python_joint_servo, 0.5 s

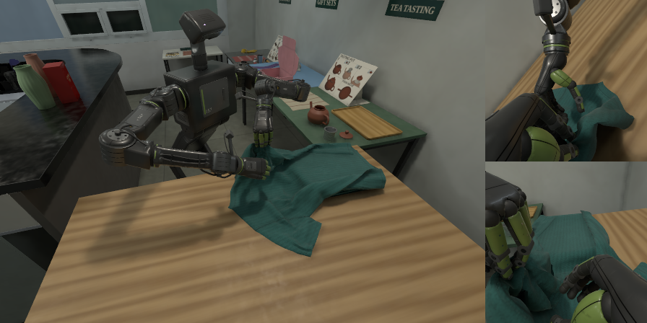R joints 93 57 -110 109 133 -29 -4, 422 -89 927, -38 56 -74, 80 59 4, 30, tips 15 24 124, 20 69 125, 4 69 125, -13 70 121, -28 72 109. L joints 78 27 -68 124 66 -80 38, 375 -26 984, 1 1 -100, -58 82 0, 0, tips 15 -37 125, 21 -52 126, 2 -51 126, -12 -47 122, -28 -49 110. Torso joints 380. Base. Camera 841 -605 1488, -54 56 -63, 73 68 -3
right.servo_j([1.629, 1.001, -1.914, 1.902, 2.326, -0.501, -0.062])
right.gripper.move(0.030)
right.move_thumb(0.015, 0.024, 0.124)
right.move_index(0.020, 0.069, 0.125)
right.move_middle(0.004, 0.069, 0.125)
right.move_ring(-0.013, 0.070, 0.121)
right.move_little(-0.028, 0.072, 0.109)
left.servo_j([1.358, 0.467, -1.195, 2.157, 1.154, -1.401, 0.659])
left.gripper.move(0.000)
left.move_thumb(0.015, -0.037, 0.125)
left.move_index(0.021, -0.052, 0.126)
left.move_middle(0.002, -0.051, 0.126)
left.move_ring(-0.012, -0.047, 0.122)
left.move_little(-0.028, -0.049, 0.110)
torso.move(0.380)
base.move(0.000, 0.000, 0.000)

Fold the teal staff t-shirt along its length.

right.servo_j([1.721, 0.979, -1.999, 1.971, 2.255, -0.424, 0.133])
right.move_thumb(0.015, 0.025, 0.124)
right.move_index(0.020, 0.068, 0.125)
right.move_middle(0.005, 0.069, 0.125)
right.move_little(-0.027, 0.072, 0.109)
left.move_thumb(0.019, -0.075, 0.107)
left.move_index(0.019, -0.030, 0.116)
left.move_middle(0.005, -0.041, 0.120)
